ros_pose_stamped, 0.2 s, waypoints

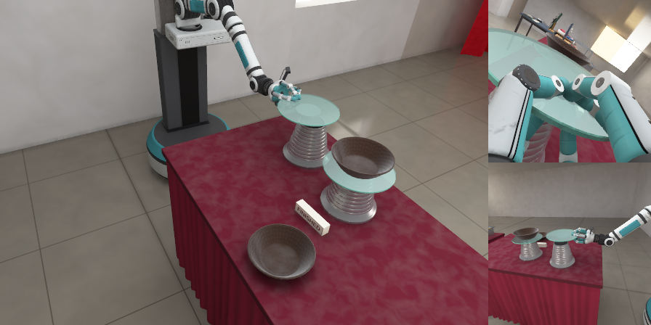R 979 109 224, 98 11 16, 16 -92 -35, 9, tips 0 -13 142, 4 -3 138, 8 6 141, -10 10 142, -14 0 142. Base. Camera 2031 -694 945, -68 38 -63, 45 89 5
pose: {position: {x: 0.9789, y: 0.1090, z: 0.2240}, orientation: {x: -0.644, y: 0.081, z: -0.740, w: 0.178}}
gripper: {position: 0.0090}
thumb: {thumb_x: 0.0000, thumb_y: -0.0135, thumb_z: 0.1423}
index: {index_x: 0.0039, index_y: -0.0033, index_z: 0.1379}
middle: {middle_x: 0.0079, middle_y: 0.0063, middle_z: 0.1408}
ring: {ring_x: -0.0099, ring_y: 0.0098, ring_z: 0.1423}
little: {little_x: -0.0141, little_y: -0.0003, little_z: 0.1421}
base: {forward: 0.0000, left: 0.0000, turn_left: 0.000}

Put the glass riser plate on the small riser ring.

pose: {position: {x: 0.9900, y: 0.1308, z: 0.2046}, orientation: {x: -0.641, y: 0.079, z: -0.739, w: 0.192}}
gripper: {position: 0.0127}
thumb: {thumb_x: 0.0000, thumb_y: 0.0072, thumb_z: 0.1267}
index: {index_x: -0.0167, index_y: 0.0048, index_z: 0.1189}
middle: {middle_x: -0.0110, middle_y: -0.0145, middle_z: 0.1170}
ring: {ring_x: 0.0105, ring_y: -0.0149, ring_z: 0.1155}
little: {little_x: 0.0170, little_y: 0.0051, little_z: 0.1162}
base: {forward: -0.0003, left: -0.0001, turn_left: 0.000}
